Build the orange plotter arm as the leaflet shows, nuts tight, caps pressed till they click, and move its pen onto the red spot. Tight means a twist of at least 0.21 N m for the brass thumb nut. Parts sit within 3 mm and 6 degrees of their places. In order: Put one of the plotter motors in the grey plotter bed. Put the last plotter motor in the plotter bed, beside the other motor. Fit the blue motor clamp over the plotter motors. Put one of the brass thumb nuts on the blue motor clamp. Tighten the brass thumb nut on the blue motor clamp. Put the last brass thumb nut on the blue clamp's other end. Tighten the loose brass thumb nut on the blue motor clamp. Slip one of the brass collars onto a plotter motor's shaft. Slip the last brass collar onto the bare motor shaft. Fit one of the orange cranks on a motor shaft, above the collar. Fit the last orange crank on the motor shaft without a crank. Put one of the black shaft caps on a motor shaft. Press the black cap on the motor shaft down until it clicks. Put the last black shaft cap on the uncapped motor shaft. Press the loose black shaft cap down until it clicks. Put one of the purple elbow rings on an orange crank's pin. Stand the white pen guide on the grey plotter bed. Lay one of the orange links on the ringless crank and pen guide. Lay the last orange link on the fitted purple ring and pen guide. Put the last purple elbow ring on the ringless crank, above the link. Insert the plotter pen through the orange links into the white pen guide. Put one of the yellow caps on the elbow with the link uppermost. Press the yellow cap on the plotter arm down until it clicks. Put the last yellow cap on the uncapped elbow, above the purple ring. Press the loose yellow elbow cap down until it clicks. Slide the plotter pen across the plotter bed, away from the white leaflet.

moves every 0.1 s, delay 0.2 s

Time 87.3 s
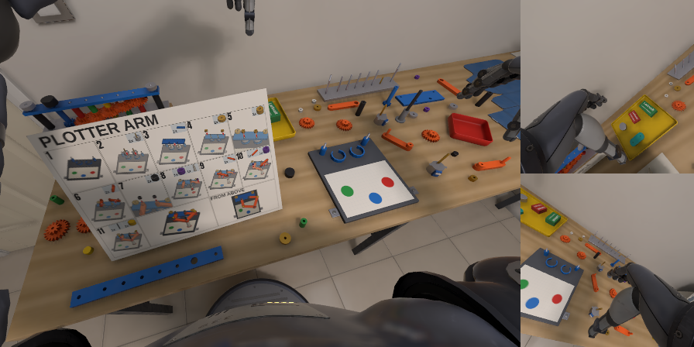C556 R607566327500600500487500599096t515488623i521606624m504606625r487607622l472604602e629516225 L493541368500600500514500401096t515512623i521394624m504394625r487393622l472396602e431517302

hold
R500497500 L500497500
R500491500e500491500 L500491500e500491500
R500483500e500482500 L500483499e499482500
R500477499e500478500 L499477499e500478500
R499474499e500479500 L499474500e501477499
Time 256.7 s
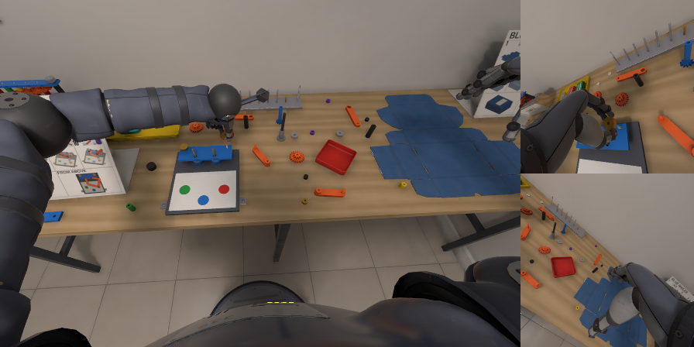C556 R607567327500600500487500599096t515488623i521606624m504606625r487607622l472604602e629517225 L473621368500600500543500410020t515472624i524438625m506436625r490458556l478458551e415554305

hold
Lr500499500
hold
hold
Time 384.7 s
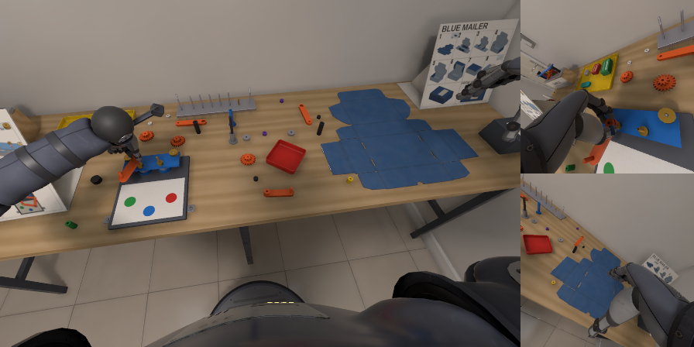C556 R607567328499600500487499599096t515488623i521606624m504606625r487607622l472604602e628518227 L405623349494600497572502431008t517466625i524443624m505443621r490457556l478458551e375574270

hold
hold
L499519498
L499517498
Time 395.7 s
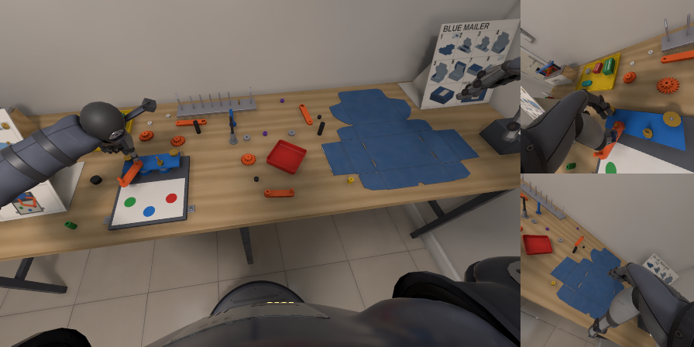C556 R607567327500600500487500599096t515488623i521606624m504606625r487607622l472604602e629517226 L404620347499600498574500432028t515475624i524432625m506432625r490459566l478461559e375573267

hold
hold
hold
hold
L506499499501501499500t500502500i500498500m500498500
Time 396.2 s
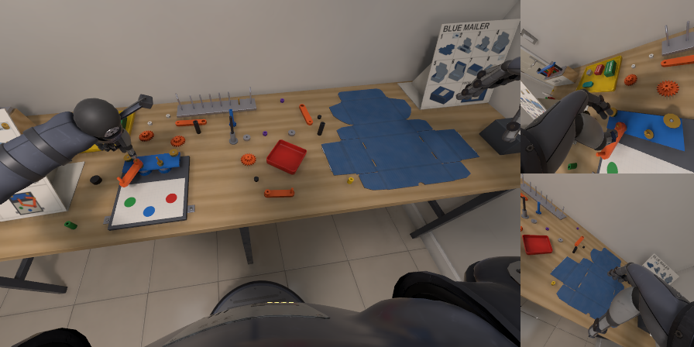C556 R607567327500600500487500599096t515488623i521606624m504606625r487607622l472604602e629517226 L404618347499600499573500432028t515475624i524432625m506432625r490460566l478460559e374572266

L515498497501503499500
L529499494500506500500m500498500
L543501492500508500500
L553504490500510500500
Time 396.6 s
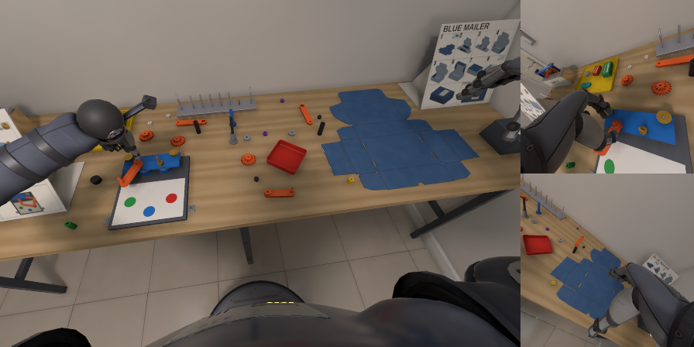C556 R607566327500600500487500599096t515488623i521606624m504606625r487607622l472604602e629517226 L409618346500600500571500430031t515476624i524430625m506430625r490460566l478460559e374572266

L558508489499511500500
L559508489500511500500
L559508488500511500500e523505526
L558508488500511500500e524494530
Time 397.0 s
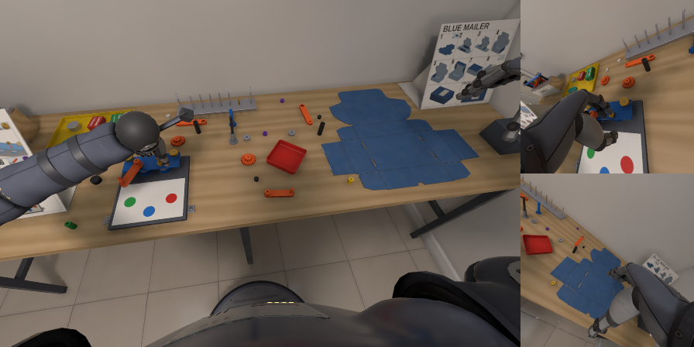C556 R607567327500600500487500599096t515488623i521606624m504606625r487607622l472604602e629517226 L433620342500600500559500420032t515477624i524430625m506430625r490460566l478460559e380576273

L558507489500511500500e527488532
L559507489499511500500e531488532
L558508488499511500500e536489531
L558507488500511499500e540486530
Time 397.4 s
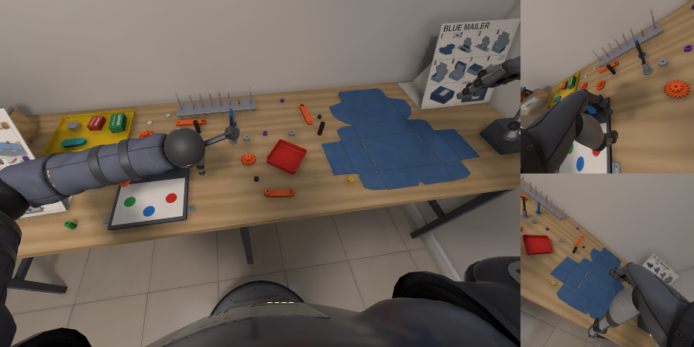C556 R607566327500600500487500599096t515488623i521606624m504606625r487607622l472604602e629517226 L459623337499600500545501411032t515477624i524430625m506430625r490460566l478460559e392575286

L558507489500511499500e543492526
L558507489500511500500
L556507489500511500500
L548508490500510499500
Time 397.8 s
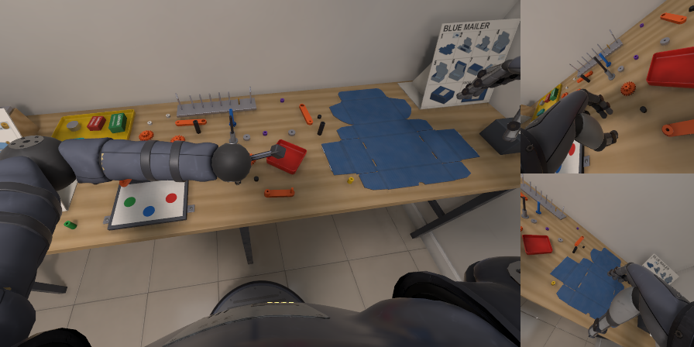C556 R607566327500600500487500599096t515488623i521606624m504606625r487607622l472604602e629517226 L482626332499600500531500405032t515477624i524430625m506430625r490460566l478460559e410570300

L537509492500507499500
L522507495500504500500
L509505498500502500500
hold
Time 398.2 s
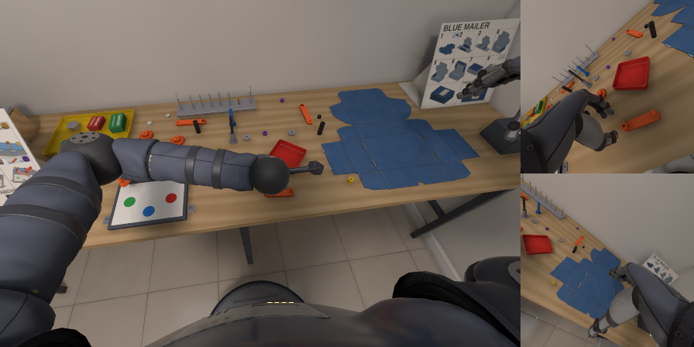C556 R607566327500600500487500599096t515488623i521606624m504606625r487607622l472604602e629517226 L504630328499600500517500401032t515477624i524430625m506430625r490460566l478460559e427573305

hold
hold
L500500500
hold
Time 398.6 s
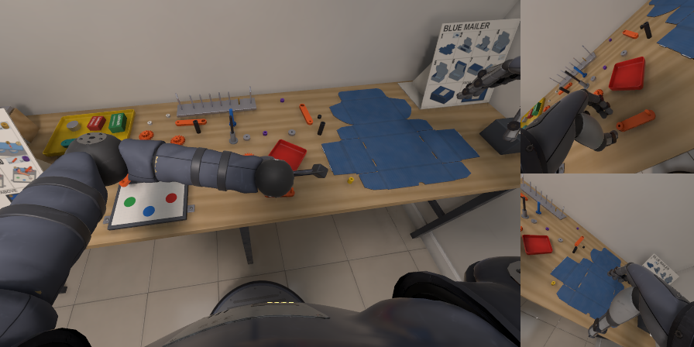C556 R607566327500600500487500599096t515488623i521606624m504606625r487607622l472604602e629517226 L506631327499600500516500401032t515477624i524430625m506430625r490460566l478460559e429574305

hold
L500504500
L500509501500500499500
L500515501
L499519500
L500519500
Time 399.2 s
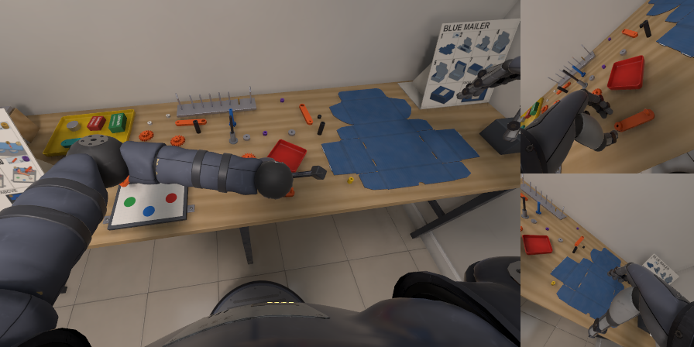C556 R607566327500600500487500599096t515488623i521606624m504606625r487607622l472604602e629517226 L506633328500600500516500401032t515477624i524430625m506430625r490460566l478460559e429575304

L500515500
L500510500e500508497
L500505500
hold
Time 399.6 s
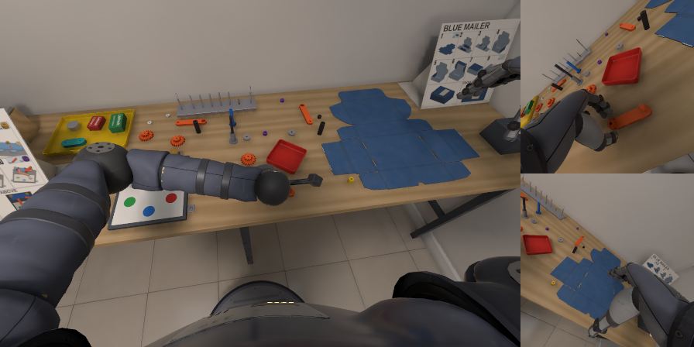C556 R607566327500600500487500599096t515488623i521606624m504606625r487607622l472604602e629517226 L506642328500600500516500401032t515477624i524430625m506430625r490460566l478460559e430578303

hold
Lt500496500i500503500m500504500
Lt500495500m500505500
Li500504500m500505500
Lt500496500i500504500m500505500
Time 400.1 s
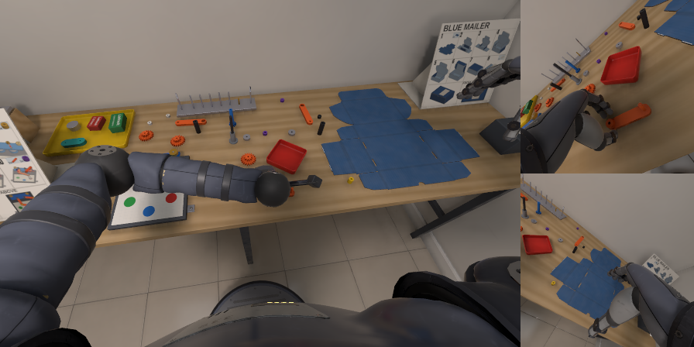C556 R607566327500600500487500599096t515488623i521606624m504606625r487607622l472604602e629517226 L506642328500600500516500401028t515475624i524431625m506432625r490460566l478460559e430580303

Lt500496500m500505500
Li500504500m500505500
Lt500497500i500504500m500505500
Lt500496500m500505500
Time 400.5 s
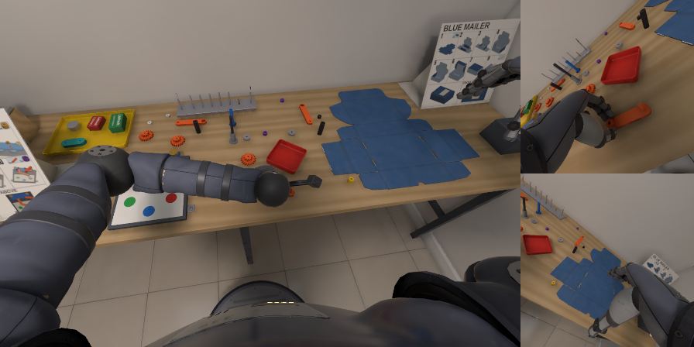C556 R607566327500600500487500599096t515488623i521606624m504606625r487607622l472604602e629517226 L506642328500600500516500401017t515470624i524436625m506438625r490460566l478460559e430580303

Lt500501500i500504500m500501499
Li500504500m500500499
Li500504500
Li500504500
